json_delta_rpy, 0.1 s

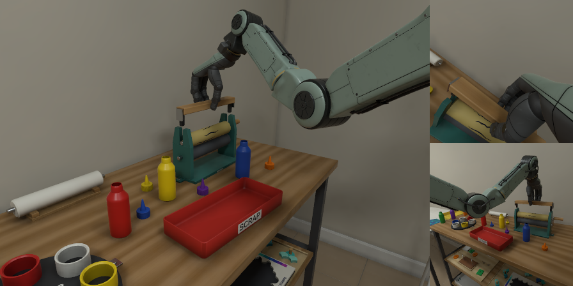R 768 -289 220, 0 0 -100, 100 -3 0, 28, tips 20 29 148, 27 76 150, 5 76 149, -16 76 145. Base. Camera 215 469 403, 54 -78 -32, -82 -57 2

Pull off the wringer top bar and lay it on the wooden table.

{"arm": {"position": {"x": -7.8, "y": -3.3, "z": 2.9}, "grip": 0.12}}
